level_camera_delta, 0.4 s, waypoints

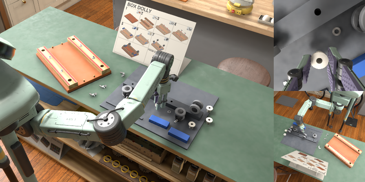R 121 954 912, 0 100 0, 45 0 -89, 27. Base. Camera 1894, 2 69 72, 100 -2 0

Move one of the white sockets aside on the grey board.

R489418535500469500487 B500500500
